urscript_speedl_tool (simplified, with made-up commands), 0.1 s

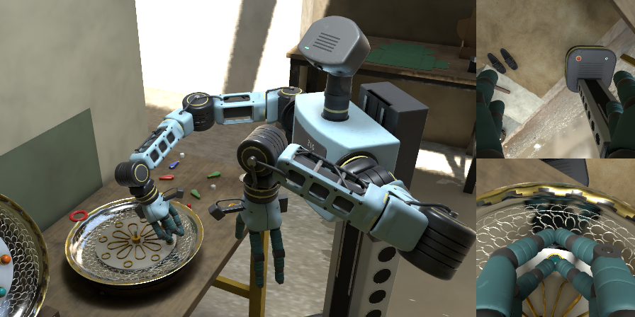R -170 825 1006, 43 90 4, 9 0 -100, 0, tips 19 -6 131, 19 6 132, -19 8 130, -19 -9 131. L 43 584 655, 0 100 0, -27 0 96, 112, tips 19 66 131, 19 -66 131, -19 -66 131, -19 66 131. Base. Camera 919, 0 50 87, 100 -1 0

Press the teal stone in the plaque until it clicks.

right: speedl(in_tool([0.025, -0.001, -0.066, 0.00, 0.00, 0.00]), a=5)
right: rq_move(255)
right: set_thumb([0.000, 0.000, 0.000])
right: set_index([0.000, 0.000, 0.000])
right: set_middle([0.000, 0.000, 0.000])
right: set_ring([0.000, 0.000, 0.000])
left: speedl(in_tool([0.000, 0.000, 0.000, 0.00, 0.00, 0.00]), a=5)
left: rq_move(0)
left: set_thumb([0.000, 0.000, 0.000])
left: set_index([0.000, 0.000, 0.000])
left: set_middle([0.000, 0.000, 0.000])
left: set_ring([0.000, 0.000, 0.000])
set_base([0.000, 0.000, 0.00])
